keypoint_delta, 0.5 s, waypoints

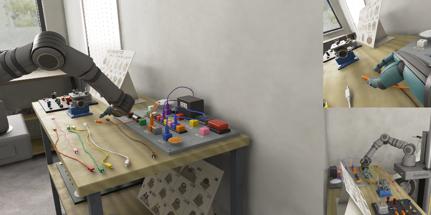R -258 336 1175, -79 50 36, 42 0 91, 12, tips 13 22 104, 13 57 106, 6 36 62. Base. Camera 378, -2 26 96, 100 6 0

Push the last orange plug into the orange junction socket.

R493506501500500503506500510t500500500i500500500m500500499 B500500500
